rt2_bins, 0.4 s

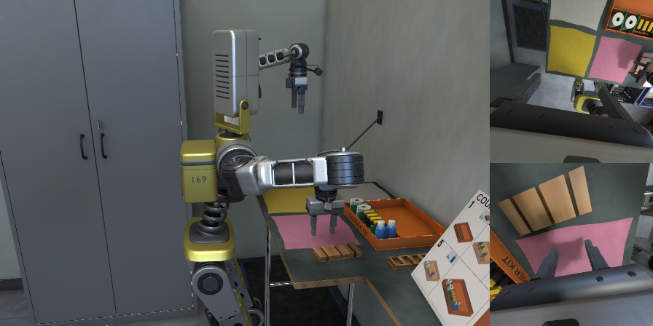R 323 -110 50, 0 9 -100, -100 -5 -1, 51. L 311 258 387, 0 0 -100, 0 -100 0, 110. Base. Camera -30 -1273 674, 8 95 -31, 100 -9 -1

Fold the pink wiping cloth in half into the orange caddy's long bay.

0 127 128 127 127 128 127 137 128 128 128 128 128 128 0 128 128 128
